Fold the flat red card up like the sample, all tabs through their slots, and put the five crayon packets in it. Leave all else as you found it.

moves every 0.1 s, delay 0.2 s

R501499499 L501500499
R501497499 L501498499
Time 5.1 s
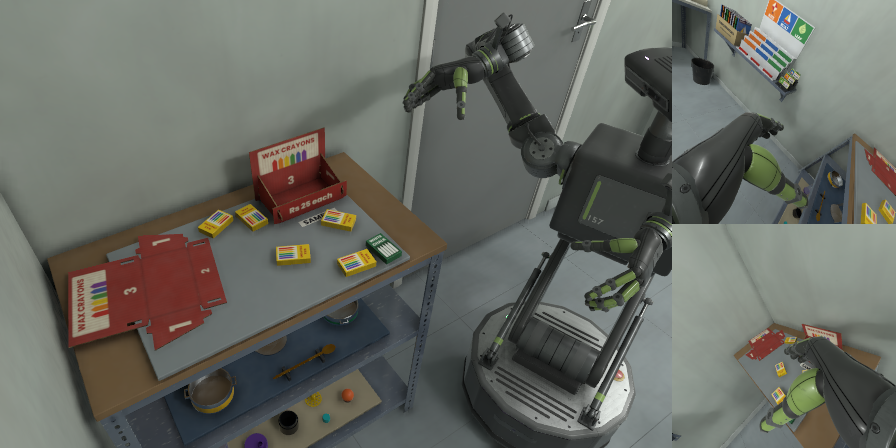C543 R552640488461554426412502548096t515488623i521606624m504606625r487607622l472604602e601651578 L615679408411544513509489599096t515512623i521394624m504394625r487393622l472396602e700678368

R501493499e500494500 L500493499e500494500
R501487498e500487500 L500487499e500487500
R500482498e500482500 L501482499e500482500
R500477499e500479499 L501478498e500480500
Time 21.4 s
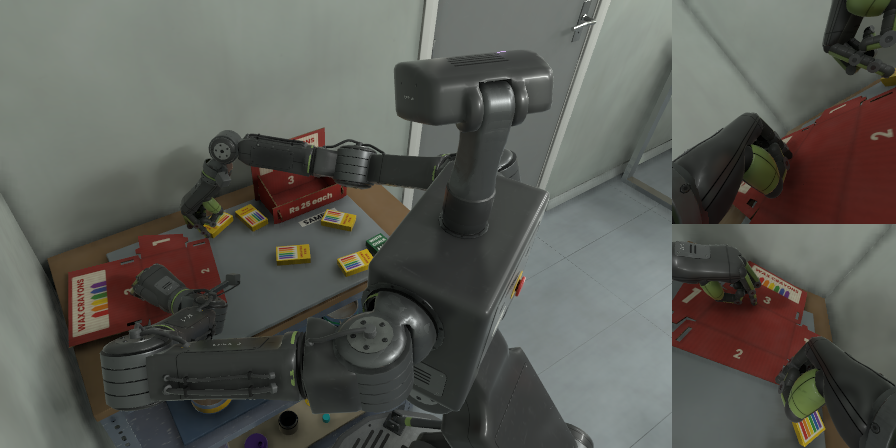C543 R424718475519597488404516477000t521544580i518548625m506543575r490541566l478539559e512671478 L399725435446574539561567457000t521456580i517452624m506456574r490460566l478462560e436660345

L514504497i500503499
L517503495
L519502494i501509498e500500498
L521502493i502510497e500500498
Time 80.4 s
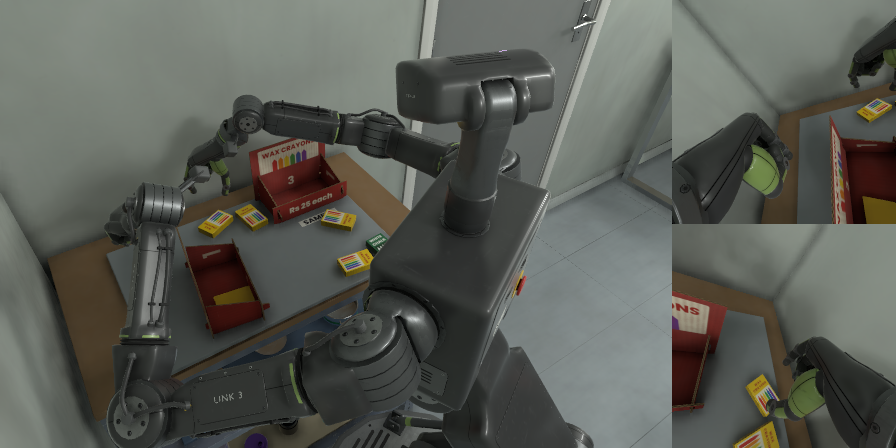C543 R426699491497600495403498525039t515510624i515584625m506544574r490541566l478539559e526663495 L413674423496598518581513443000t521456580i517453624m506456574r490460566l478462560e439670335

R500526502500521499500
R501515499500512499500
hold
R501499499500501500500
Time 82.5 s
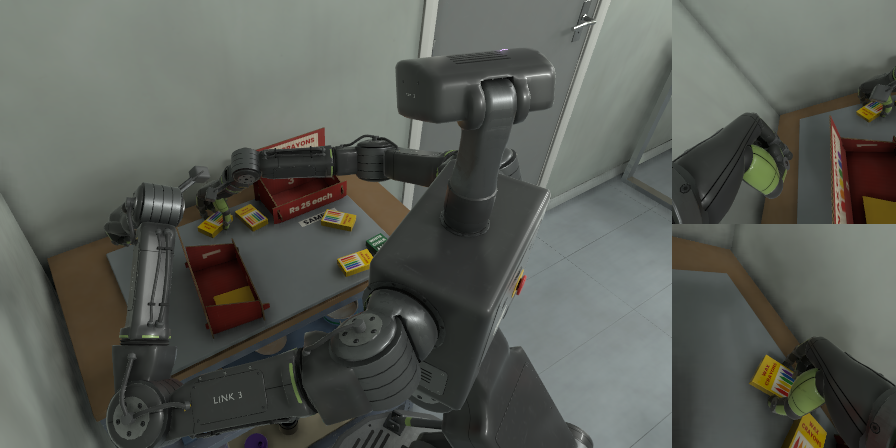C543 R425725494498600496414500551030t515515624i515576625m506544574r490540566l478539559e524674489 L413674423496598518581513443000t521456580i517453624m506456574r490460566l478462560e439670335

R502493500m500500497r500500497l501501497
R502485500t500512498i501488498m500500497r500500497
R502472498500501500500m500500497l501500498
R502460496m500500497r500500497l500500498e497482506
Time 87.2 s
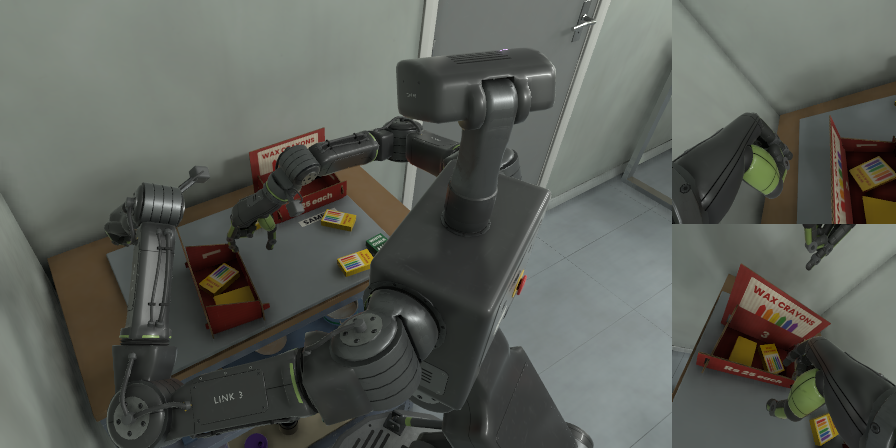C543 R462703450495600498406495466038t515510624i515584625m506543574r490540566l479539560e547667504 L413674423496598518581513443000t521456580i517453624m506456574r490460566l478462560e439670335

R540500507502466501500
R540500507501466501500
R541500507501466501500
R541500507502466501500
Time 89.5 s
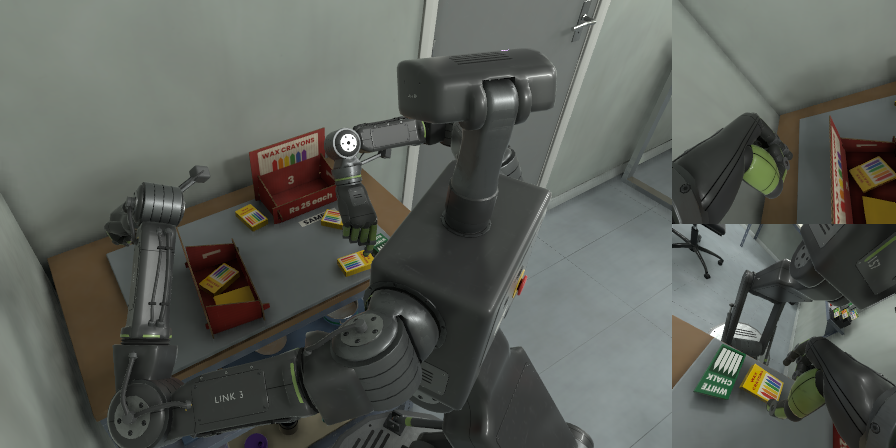C543 R514709459492600496541500409038t515510624i515584625m506543574r490540566l479539560e573664510 L413674423496598518581513443000t521456580i517453624m506456574r490460566l478462560e439670335

R500505498
R499512497500499500500
R499520496500498500500
R498525496500498500500
R499525496500498500500
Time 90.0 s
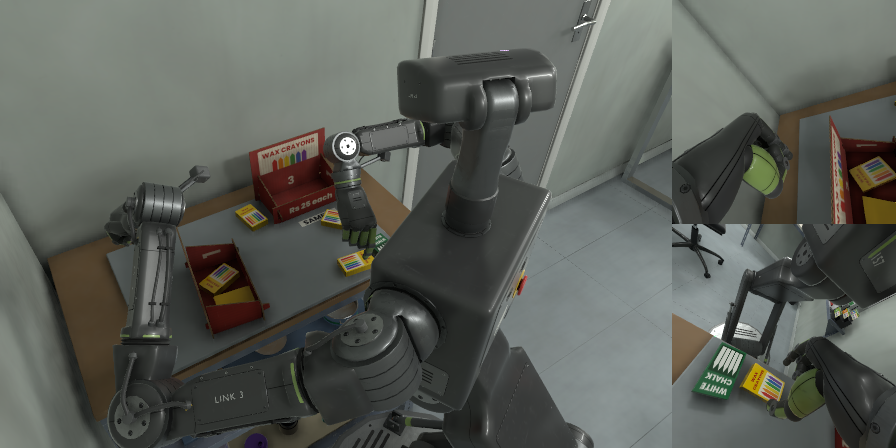C543 R514713459492600496542500409038t515510624i515584625m506543574r490540566l479539560e572666509 L414674423496598518581513443000t521456580i517453624m506456574r490460566l478462560e439670335

R499521497t500506500i500494500
R500514499t500510500
R500507500t500505500i500495500
Rt500503500i500495500
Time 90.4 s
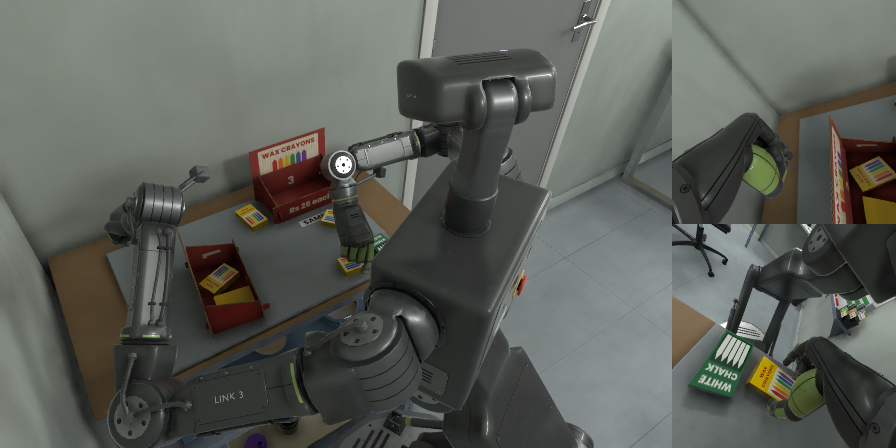C543 R513723457492600496544499410034t515513624i515580625m506543574r490540566l479539560e571670508 L413674423496598518581513443000t521456580i517453624m506456574r490460566l478462560e439670335

Rt500499500i500499500
Rt500504500i501495500m500500499l500500499
Rt500509499i501492499m500500497r500500497l500500498
Rt500511499i501489499l501500497
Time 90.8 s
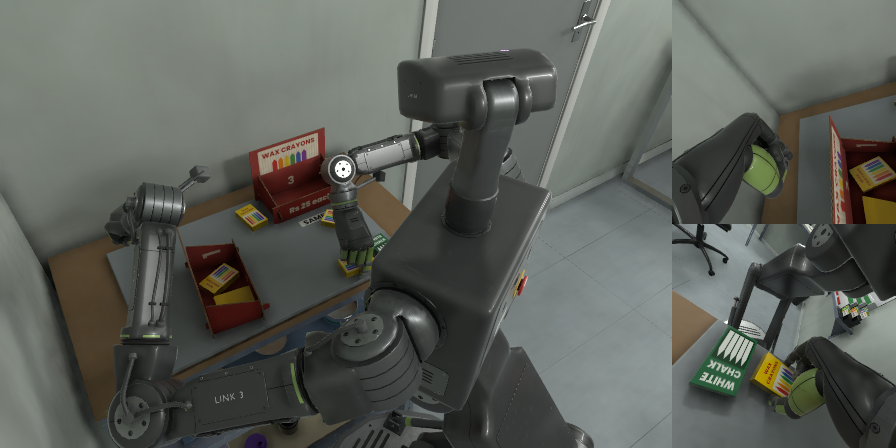C543 R513724458492600496544500410029t515516624i515577625m506543574r490540566l479539559e571671508 L414674423496598518581513443000t521456580i517453624m506456574r490460566l478462560e439670335

R501500499m500500497r500500497
R501498499t500513498i501489498m500500497r500500497l501501497
R501491499i501488498m500500497r500500497
R500481499t501513498m500500497r500500497l500500498e498490503
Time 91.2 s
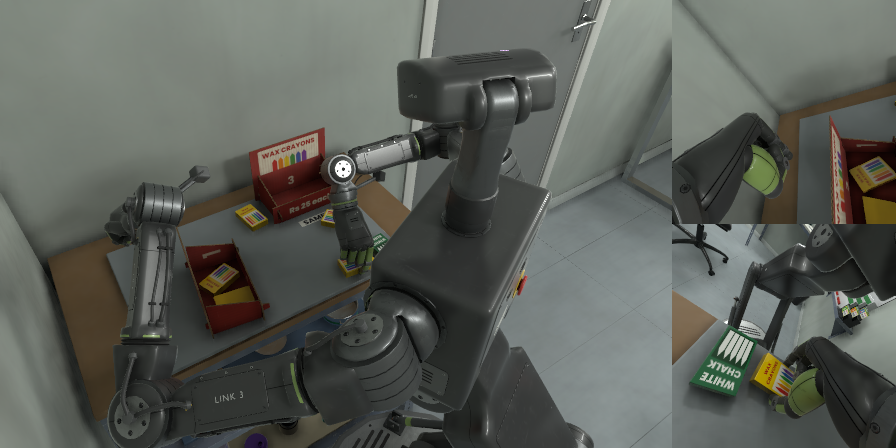C543 R513724458492600496544500410027t515517624i515576625m506543570r490540562l480539556e571671508 L413674423496598518581513443000t521456580i517453624m506456574r490460566l478462560e439670335

R500467499m500500497r500500497l500500498
R499456498 L501499499
R491454495m500500497r499501498l500501498
R480460490
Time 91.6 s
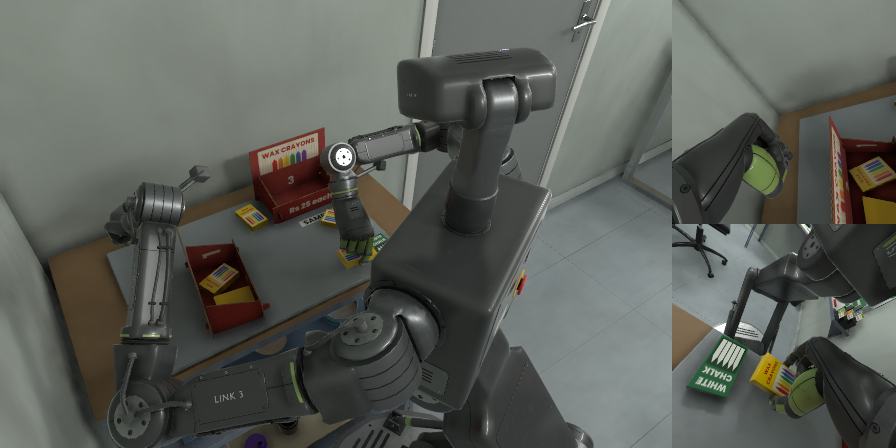C543 R513711457492600496544500410027t515518624i515575625m506543566r491540558l479540553e570665509 L414674423496598518581513443000t521456580i517453624m506456574r490460566l478462560e439670335

R468473485
R458485481500501500500m500501498r500501499l500501499
R453494479e448501486
R452498479e449498483
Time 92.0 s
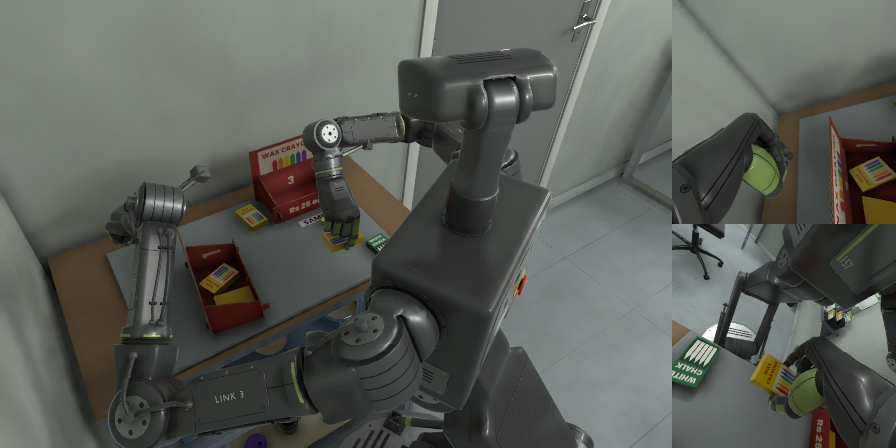C543 R497699450492600496543499410027t515518624i515575625m506544563r490541557l478541552e553664507 L413674423496598518581513443000t521456580i517453624m506456574r490460566l478462560e439670335

R452499479500501500500m500501500r500502499
R452499478
R452499478
R452499479
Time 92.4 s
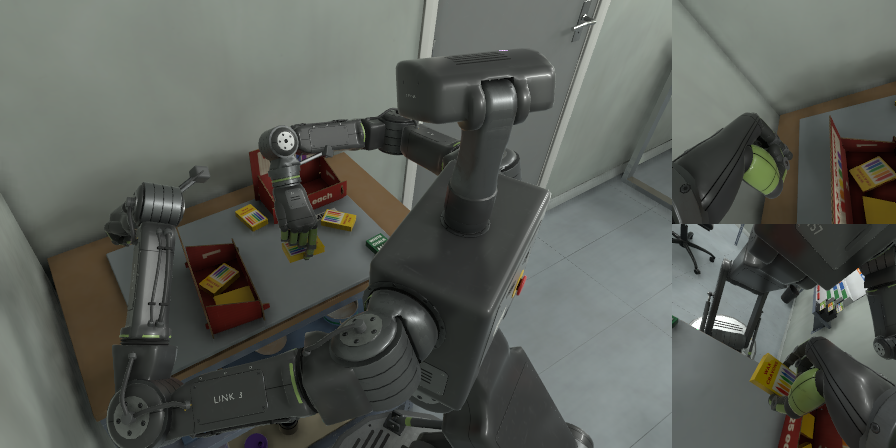C543 R478699442493600496542499409028t515518624i515575625m506545563r490542556l478541551e531663498 L413674423496598518581513443000t521456580i517453624m506456574r490460566l478462560e439670335

R452500480
R453502480501501501500
R458512482
R466522486e475500467
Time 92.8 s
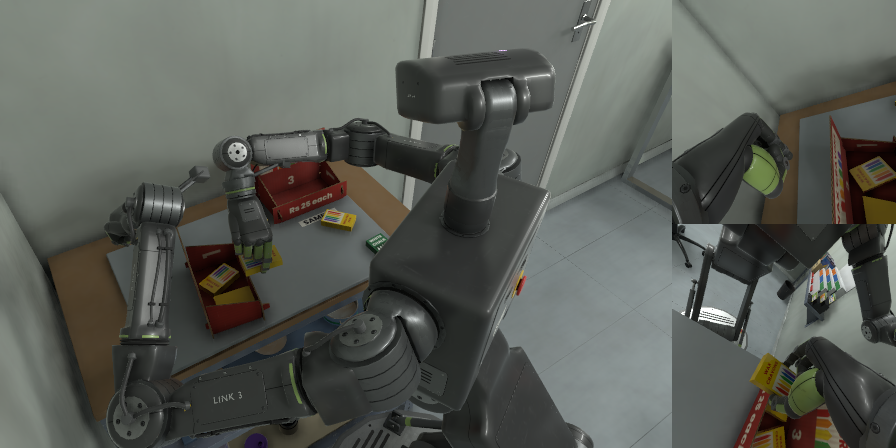C543 R456699433493600496542499409028t515518624i515575625m506545563r490543556l478541551e513661483 L413674423496598518581513443000t521456580i517453624m506456574r490460566l478462560e439670335

R478532491e487506476
R489536497
R497532500
R501524501t501510499i501491499
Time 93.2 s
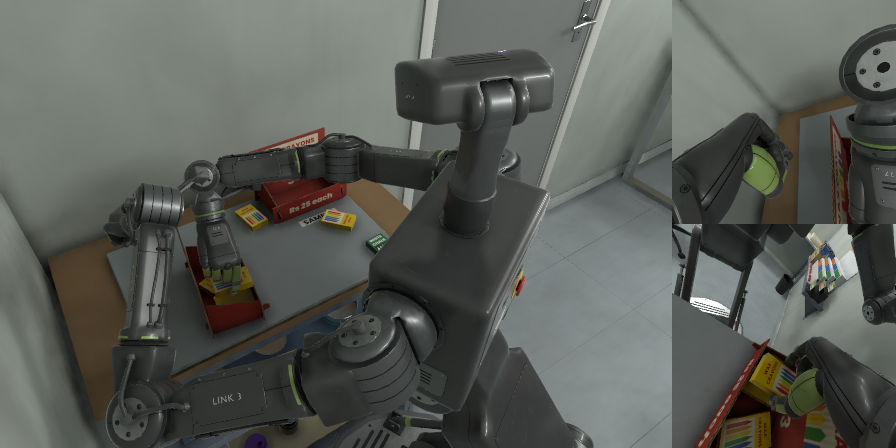C543 R445714429493600497542500409028t515518624i515575625m506545563r490543556l478541551e505664472 L413674422496598518581513443000t521456580i517453624m506456574r490460566l478462560e439670335

R502514500t500503500i500497500
R502506500500501501500t500499500i500501500
Rt500497500i500503500
Rt500495500i500505500
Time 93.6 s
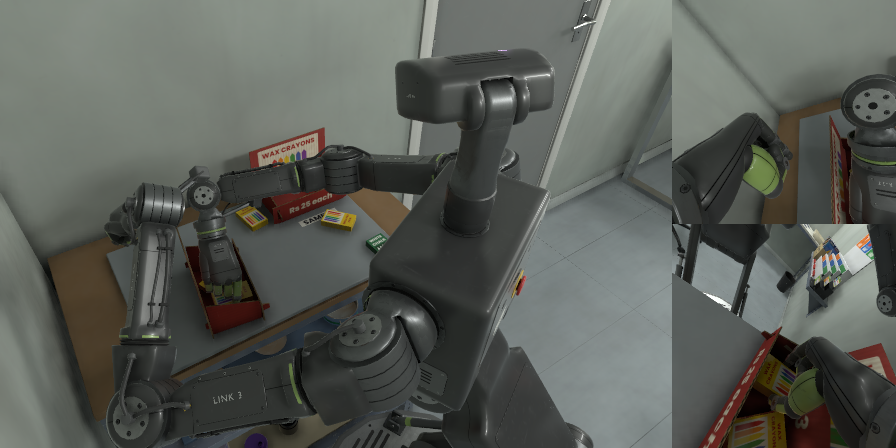C543 R445720429492600497541500409029t515516625i514577625m506545563r490543556l478541551e506667470 L413674423496598518581513443000t521456580i517453624m506456574r490460566l478462560e439670335

Rt500495500i500505500m500499505r500500503l500500503
Rm500500506r500499504l500499503
R501499500t500499500m500500506r500498507l501498506
Rm500500506r500499504
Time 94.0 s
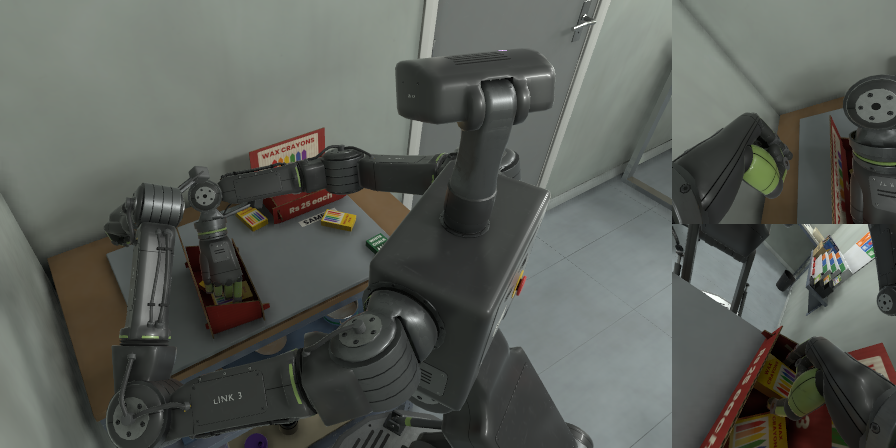C543 R445720429492600497541500409037t515511625i514582625m506544567r490542559l478541553e506668471 L413674423496598518581513443000t521456580i517453624m506456574r490460566l478462560e439670335

R502498500m500499505r500501503l500500503
R503491501r500500502l500500502
R504482503
R510473510500502499500m500500501
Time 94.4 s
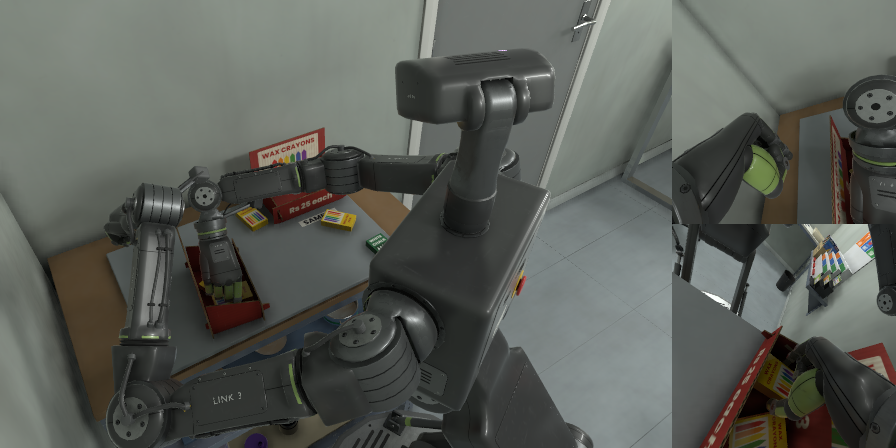C543 R445718429492600497541500409037t515511625i514583625m506544573r490542564l478540558e506667471 L413674423496598518581513443000t521456580i517453624m506456574r490460566l478462560e439670335

R517470519500505499500r500499501l500500501
R525477529499508498500r500499501e523494534
R531488537499510496500t500498500i500501500r500499501e531497537
R534495540500512495500
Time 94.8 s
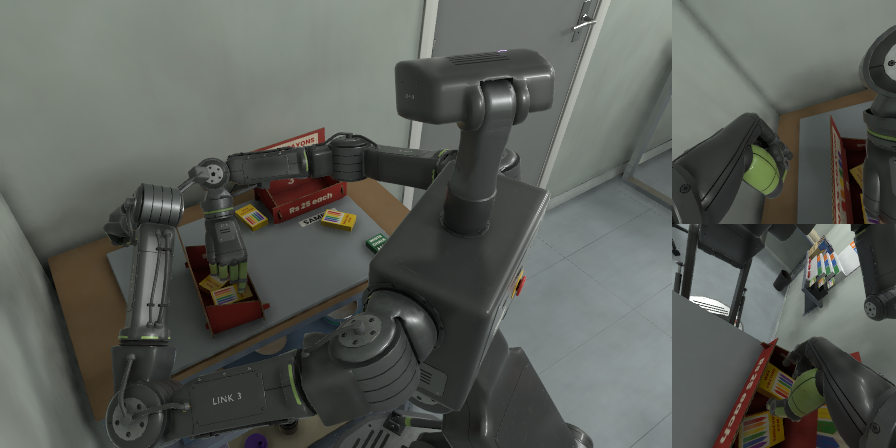C543 R451708437494600497534500406037t515511625i514583625m506544574r490540565l478539559e513664482 L413674422496598518581513443000t521456580i517453624m506456574r490460566l478462560e439670335

R535498540500512496500t500499500
R535499540500512496500
R535499541500512495500
R534499541500512495500e541497523
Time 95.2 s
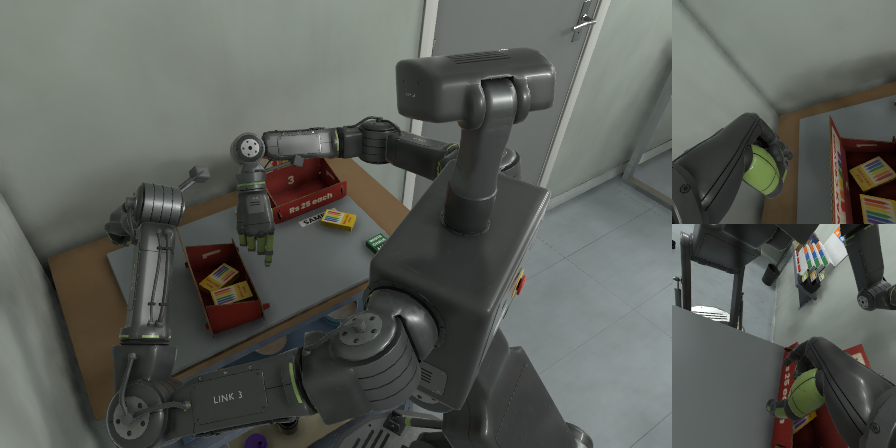C543 R468706457500600498514498401038t515510625i514583625m506544574r490540566l478539560e530665497 L413674423496598518581513443000t521456580i517453624m506456574r490460566l478462560e439670335

R534500540501513496500e541493521
R534499540501513496500
R535499540500512495500
R534500540500512495500
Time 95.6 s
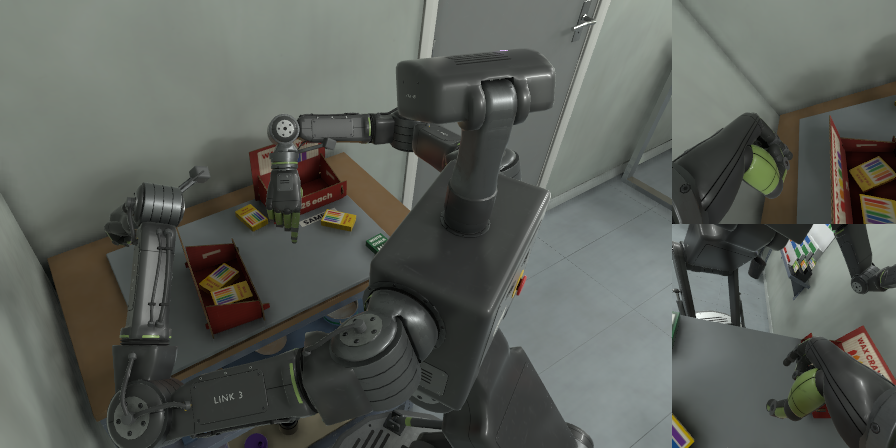C543 R484706475506600498494498400038t515510625i514583625m506544574r490540566l478539560e550663506 L414674423496598518581513443000t521456580i517453624m506456574r490460566l478462560e439670335

R533501540500512496500
R531502537501511496500
R527504531501510496500
R517504520500507497500
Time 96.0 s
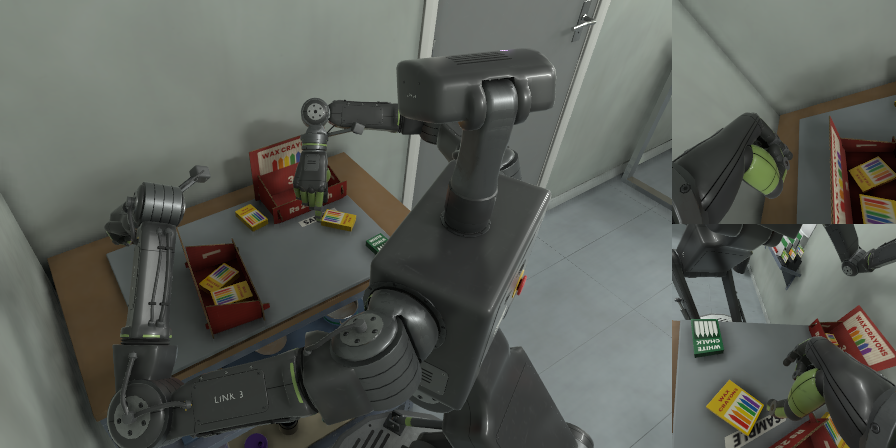C543 R497707490511599497479499402038t515510625i514583625m506544574r490540566l478539560e566662510 L414674423496598518581513443000t521456580i517453624m506456574r490460566l478462560e439670335

R509503509500504499500
R503501503
hold
hold
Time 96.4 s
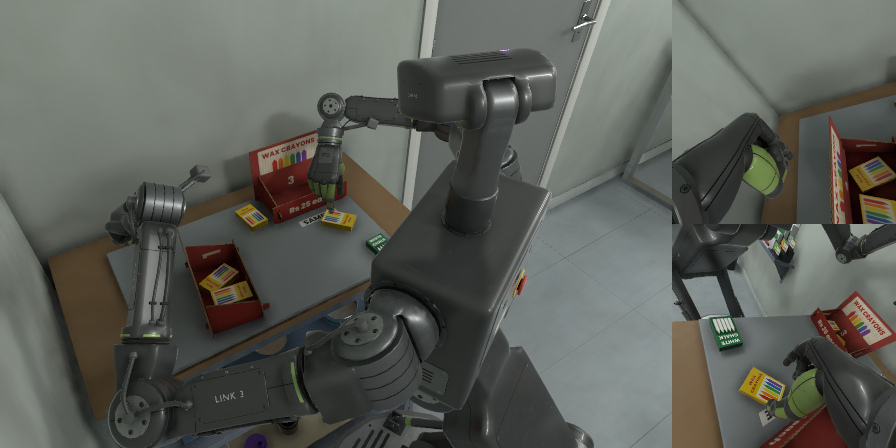C543 R502709497513599496471500404038t515510625i514583625m506544574r490540566l478539560e572661510 L414674423496598518581513443000t521456580i517453624m506456574r490460566l478462560e439670335

hold
R501505498e500499500
R502512498e500500500
R502520498
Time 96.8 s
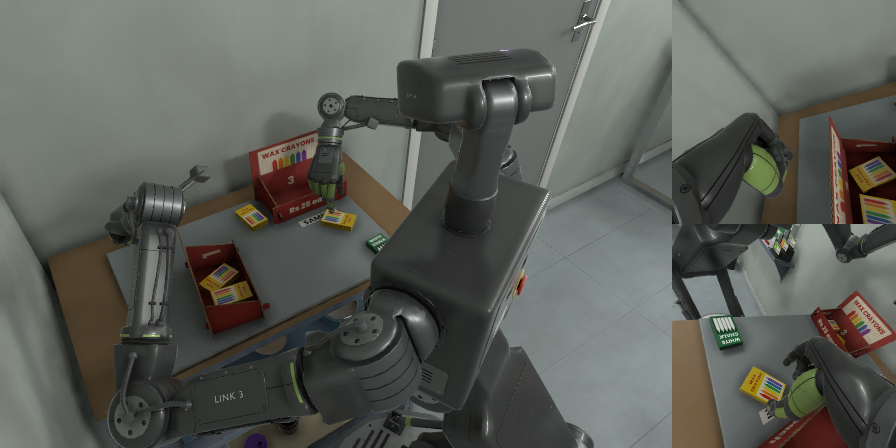C543 R502710496513599496472500404038t515510625i514583625m506544574r490540566l478539560e572661510 L414674423496598518581513443000t521456580i517453624m506456574r490460566l478462560e439670335

R503526498
R502525498500501500500
R502520498t500505500i500494500
R501513499t501502500i501498500
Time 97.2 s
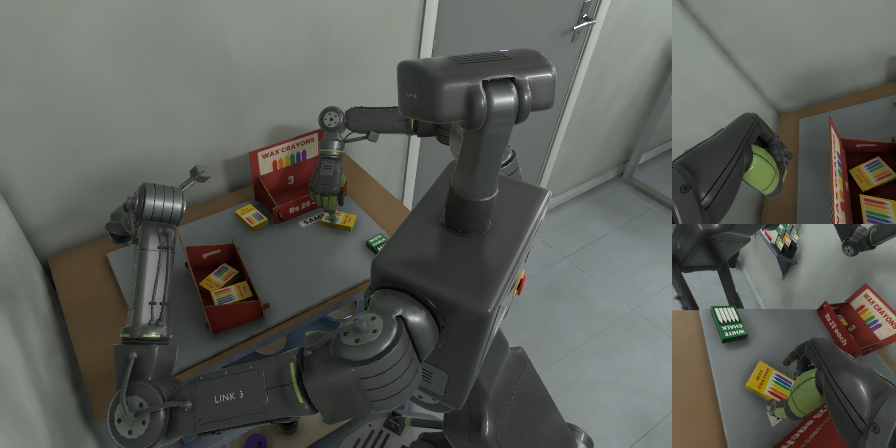C543 R503722496513599496471500404038t515510625i514583625m506544574r490540566l478539560e572664510 L414674423496598518581513443000t521456580i517453624m506456574r490460566l478462560e439670335

R501505499t501506500i501494500m500500498r500501499l501500499
Rt500503500i500495500m500499500r500500501l501500500
R501499499t500504500i500495500m500500501r500500501
Rt500504500i500496500m500500501
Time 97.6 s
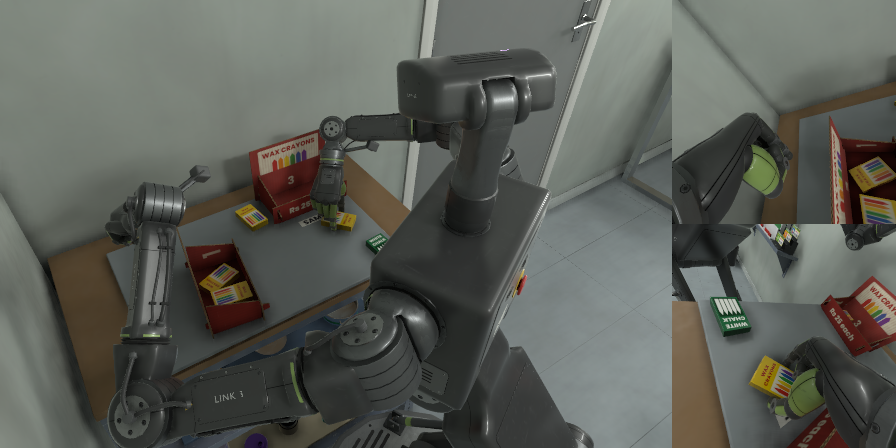C543 R503724496513599496471500404029t515515625i515576625m506543574r490540566l479539559e572665509 L414674423496598518581513443000t521456580i517453624m506456574r490460566l478462560e439670335

R500499499t500502500
Rt500506499i500493499m500500498r500500498l500500499
Rt500511498i501489498m500500497r500500497l500500497
R500497499i501489498m500500497
R501490499500501500500t501513498i502488498m500500497r500500497l500500497
R501481499500504500500m500500497r500500497
R499467497500511500500m500500497l501501498
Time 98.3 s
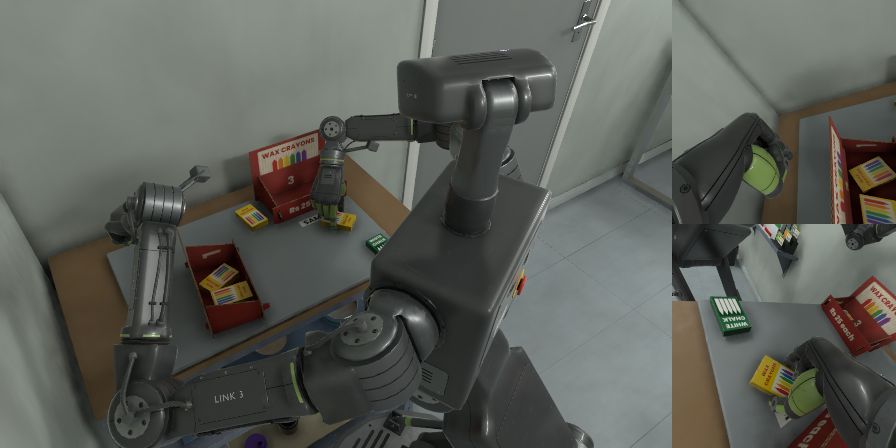C543 R503724496513599496471500404027t515516624i515575625m506543571r491540563l479539557e572665509 L414674423496598518581513443000t521456580i517453624m506456574r490460566l478462560e439670335

R495457494500518500500m500500497r500500497l501501498
R486459488500524500500
R476469481500528500500m500500497r499500497l500500498
R467481474500529500500e495495501
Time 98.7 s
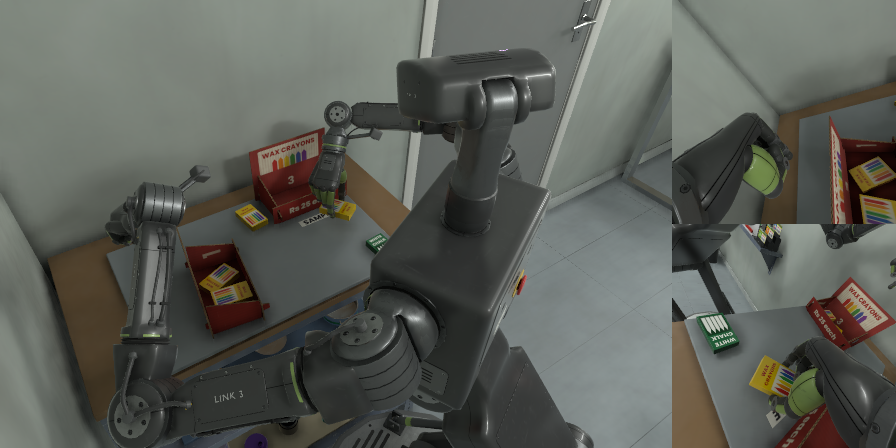C543 R500707493512599493447500415027t515517624i516575625m506544567r491540559l479540554e577660510 L414674423496598518581513443000t521456580i517453624m506456574r490460566l478462560e439670335

R461491469499529500500m500500497r500501498l500500498e487498501
R459496467499530500500e481499501
R459499466500530500500
R459499466500529500500m500502499r499502499l500501499
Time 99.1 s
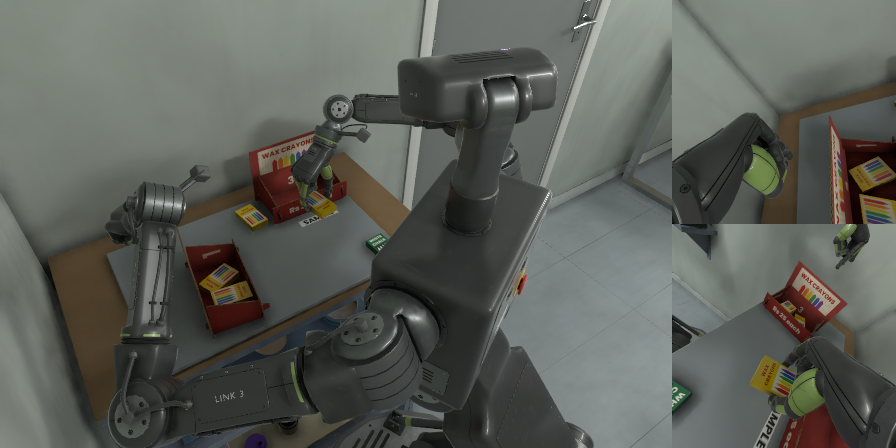C543 R486703483509599489419500441027t515517624i516575625m506544564r490540557l479540552e572658511 L414674423496598518581513443000t521456580i517453624m506456574r490460566l478462560e439670335

R459499466500529500500
R458500466500530501500
R458500466500530501500
R458499466500530501500
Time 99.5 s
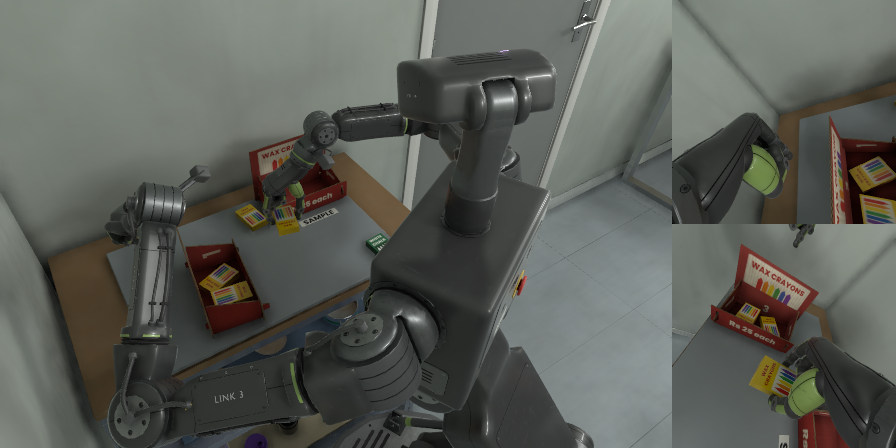C543 R467702469503599486402501482028t515517624i516575625m506545563r490542556l478541551e556660509 L414674423496598518581513443000t521456580i517453624m506456574r490460566l478462560e439670335

R459500467500530500500
R460504468500530500500
R463509470501529500500
R471520476501525500500
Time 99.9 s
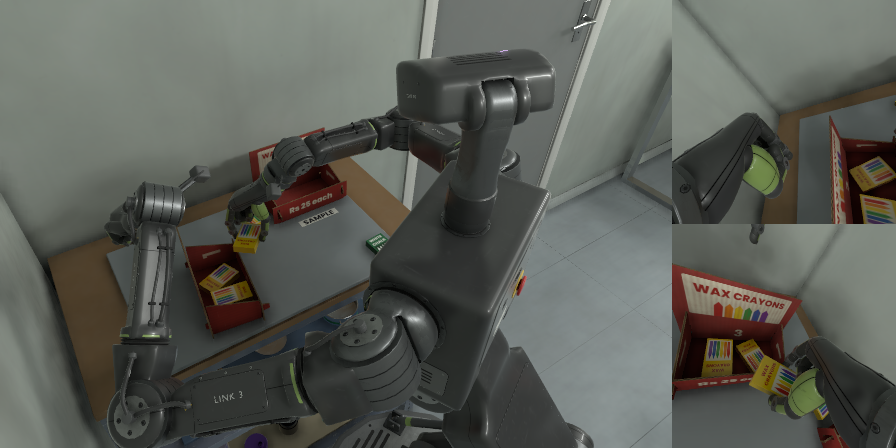C543 R448703454497599486404501526028t515517624i516575625m506545563r490542556l478541551e532664499 L413674423496598518581513443000t521456580i517453624m506456574r490460566l478462560e439670335

R481529483501519500500t502512499i500488498r500501500e473515471
R491531492500512500500e487514482
R498526498
R501517501
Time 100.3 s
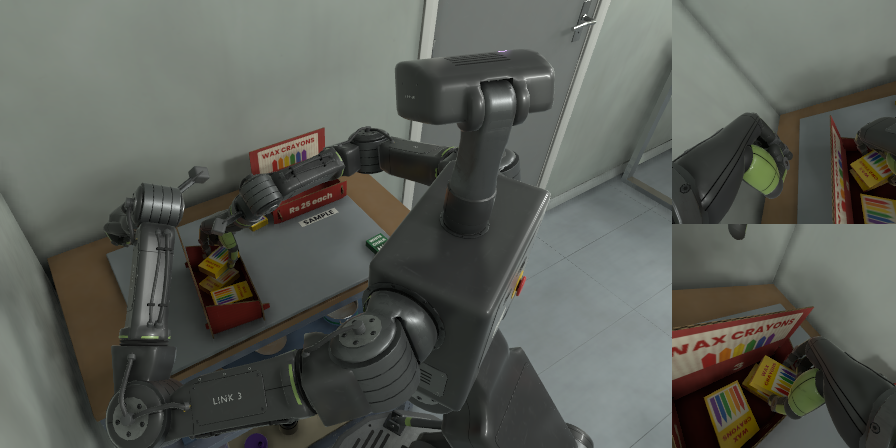C543 R436712445493599488417500556028t516517624i515575625m506546563r490543556l478541551e519669486 L413674422496598518581513443000t521456580i517453624m506456574r490460566l478462560e439670335

R502509500t500509499i501491499
R501503500t500503500i500497500
Rt500499500i500501500
R501499500500501500500t500497500i500503500
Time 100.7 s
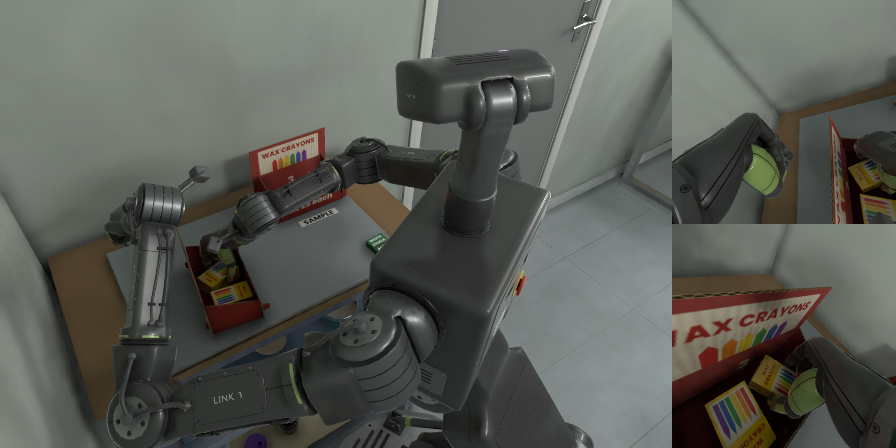C543 R436720445492599488419500558029t516516625i514575625m506546563r490543556l478541551e519672485 L413674423496598518581513443000t521456580i517453624m506456574r490460566l478462560e439670335

Rt500495500i500505500
Rt500495500i501506500m500499505r500498503l500500503
Rt500497500m500498507r500497504l500499503
Rt499500500m500498507r500498506l501498506
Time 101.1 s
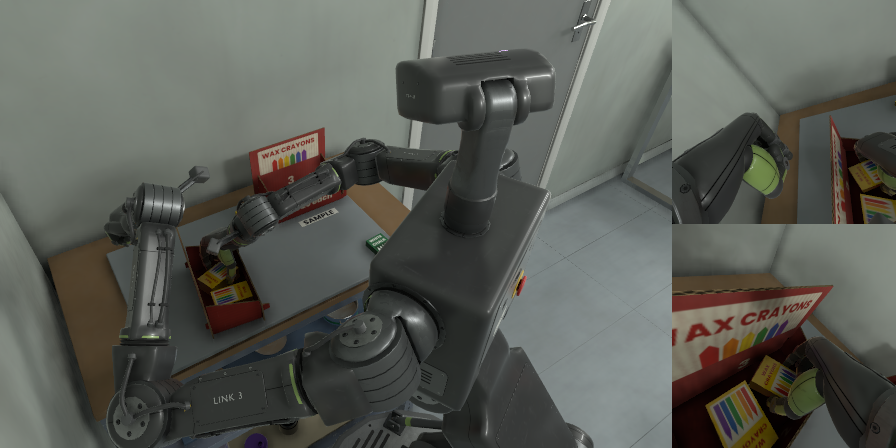C543 R436720445492599489419500559035t516512625i514579625m506545563r490543556l478541551e519672485 L413674423496598518581513443000t521456580i517453624m506456574r490460566l478462560e439670335

Rm500500506l500499503
Rm500500504r500500502l500500503
Rm500500503r500500502l500500502
Rr500500502
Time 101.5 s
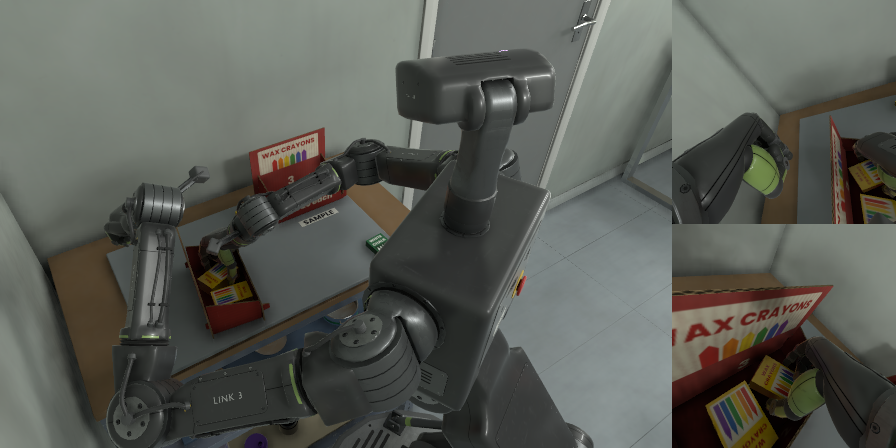C543 R436720445492599489419500559037t515511625i515582625m506544572r490540563l478540556e519672485 L413674423496598518581513443000t521456580i517453624m506456574r490460566l478462560e439670335

Rr500500502l500500501
Rr500500502l500500501
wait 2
R502499501
Rl501499501
hold
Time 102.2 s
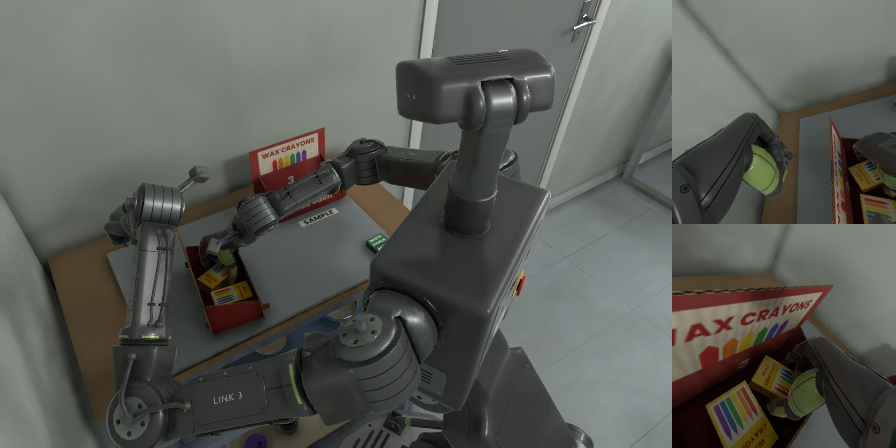C543 R436720445492599489419500559036t515511625i515582625m506543574r490540566l478540559e519672485 L413674423496598518581513443000t521456580i517453624m506456574r490460566l478462560e439670335

hold
R501490500
R501480500
R502466500501500500500
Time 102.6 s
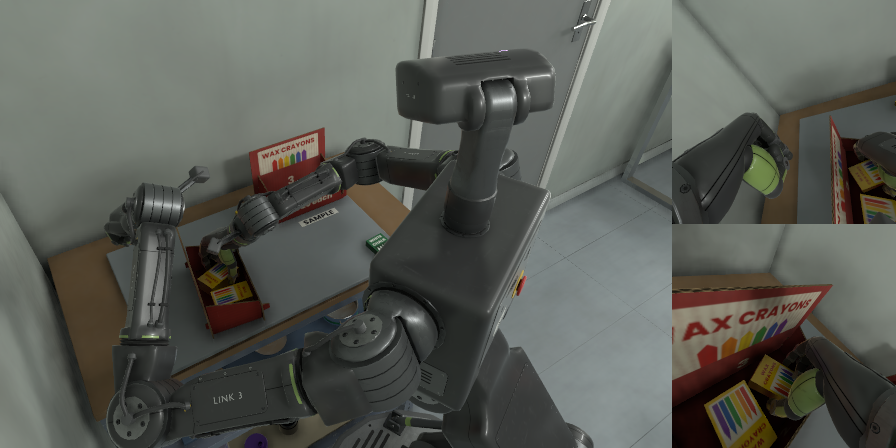C543 R436717445492599488419500559036t515511625i515582625m506543574r490540566l479539560e519672486 L413674423496598518581513443000t521456580i517453624m506456574r490460566l478462560e439670335

R502455502503501498500e490474501
R502452507504503496500e489470500
R503456515505504496500t500493500i500506500e492471501
R506468528505504495500t500483500i500515501
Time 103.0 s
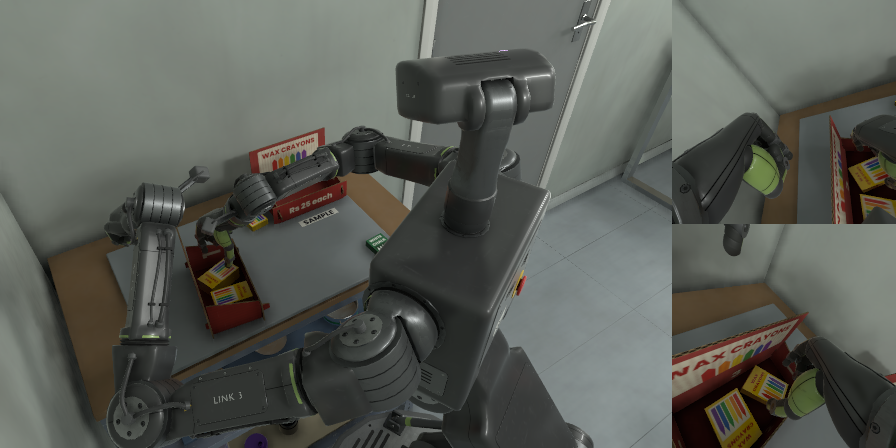C543 R436699447495600493421501561037t515511625i515583625m506543574r490540566l479539560e516662486 L413674423496598518581513443000t521456580i517453624m506456574r490460566l478462560e439670335

R509480541506505495500i500514500
R510490548506505495500i500509499
R510497551505504495500t500497499
R510500552505504495500
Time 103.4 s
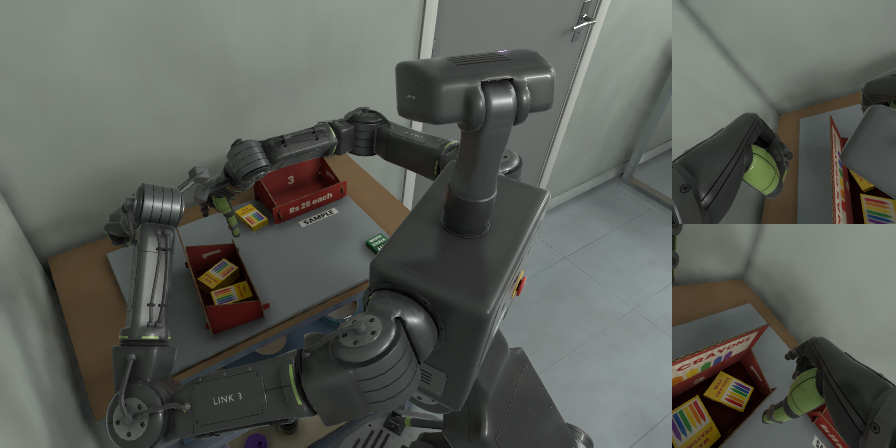C543 R440691466503600502426501567060t515494625i515596627m506543574r490540566l479539560e519655491 L413674423496598518581513443000t521456580i517453624m506456574r490460566l478462560e439670335

R510500551506505495500e514493512
R509503549506505495500e512493510
R508510545506504495500e509498507
R507524534506504495500
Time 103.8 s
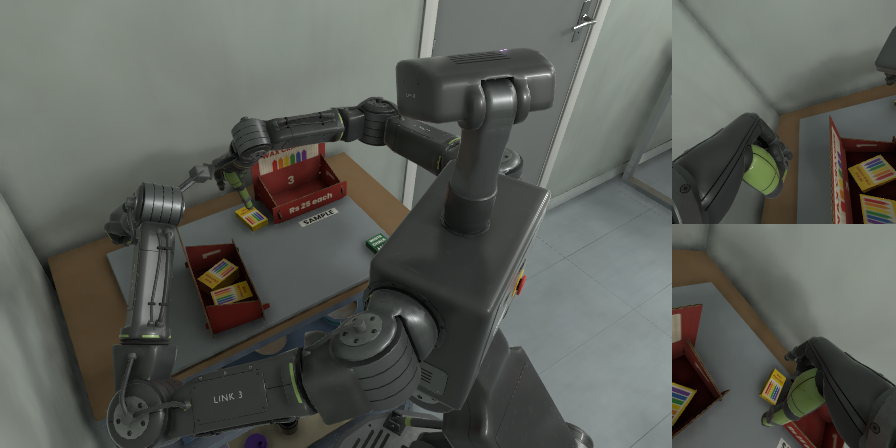C543 R444693488511599509431501572061t515494624i515596627m506543574r490540566l479539560e526652497 L413674423496598518581513443000t521456580i517453624m506456574r490460566l478462560e439670335

R505533523506505495500
R502534511505504496500
R500527503504502497500
R501515499502501499500
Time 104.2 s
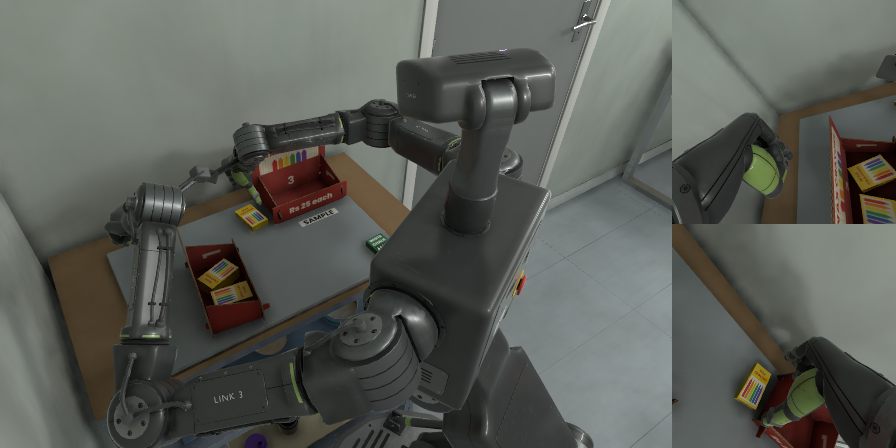C543 R446705497518597515435501576061t515494624i515596627m506543574r490540566l479539560e526657496 L413674423496598518581513443000t521456580i517453624m506456574r490460566l478462560e439670335

hold
hold
R501498500
R501499500
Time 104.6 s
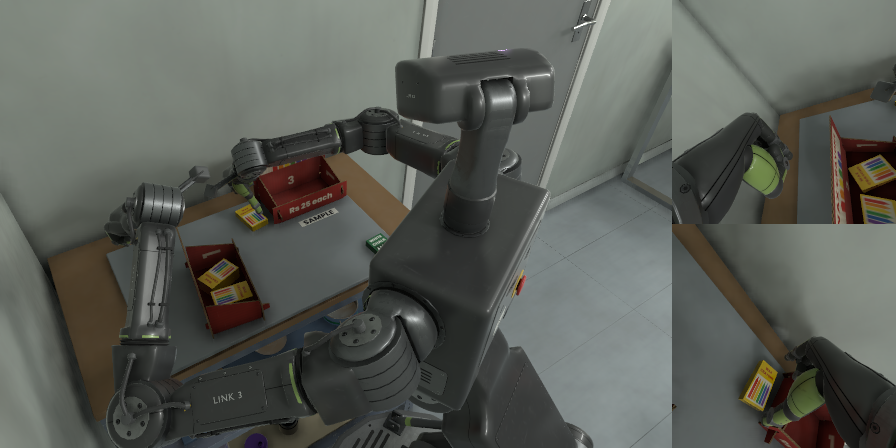C543 R446709497520597517435500576061t515494624i515596627m506543574r490540566l479539560e526659496 L414674423496598518581513443000t521456580i517453624m506456574r490460566l478462560e439670335

R501505501
R502512501
R503520502500499500500
R503526504e502510499
R503525504500499500500
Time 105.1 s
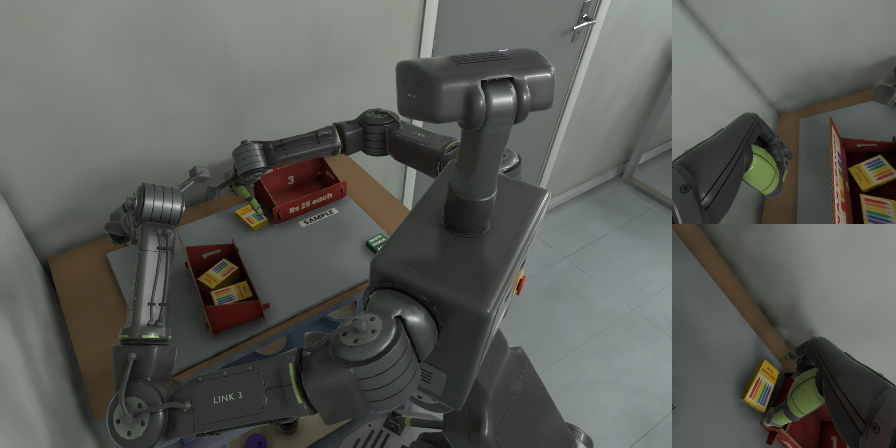C543 R446713498520597517435500576061t515494624i515596627m506543574r490540566l479539560e526661495 L413674423496598518581513443000t521456580i517453624m506456574r490460566l478462560e439670335

R503521502t500506500i500501499
R502512500i500495499
R501505499t500505500
Rt500505500i500496498
